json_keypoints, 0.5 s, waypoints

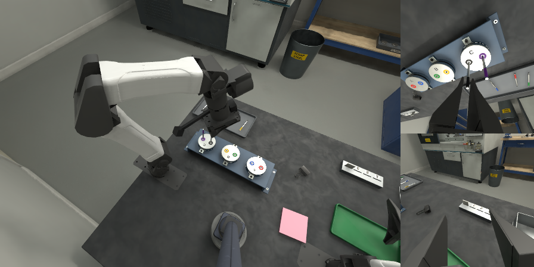R 283 -368 128, 80 53 -27, 58 -80 14, 75. L 220 178 117, 19 -16 -97, 66 75 0, 14. Camera -99 36 633, 48 28 -83, 51 -86 0
{"right": {"points": [187.0, -432.0, 160.3, 256.0, -330.2, 121.2, 310.9, -406.6, 134.3]}, "left": {"points": [197.0, 198.0, 232.9, 230.8, 191.2, 116.7, 208.5, 165.6, 116.6]}}

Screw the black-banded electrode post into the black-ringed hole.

{"right": {"points": [186.9, -431.8, 160.3, 256.1, -330.1, 121.2, 310.8, -406.6, 134.3]}, "left": {"points": [190.5, 166.9, 232.4, 212.9, 193.8, 116.4, 224.5, 161.9, 116.2]}}
